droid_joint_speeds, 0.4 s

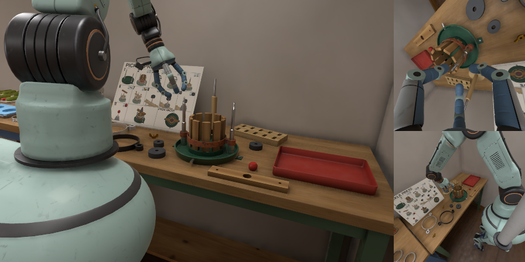R joints -21 27 104 -33 60 8, 458 52 207, 1 -48 -88, 83 49 -26, 45, tips 0 -31 146, 26 15 146, -27 16 146. Torso joints 315. Base. Camera -321 -384 366, 86 39 -32, 42 -91 2

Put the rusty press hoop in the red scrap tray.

[0.09, 0.05, 0.10, -0.13, -0.12, 0.18, 0.68, 0.000, 0.000, 0.000, 0.000, 0.000, 0.000, 0.000, 0.000, 0.000, 0.000, 0.000, 0.000, 0.000]
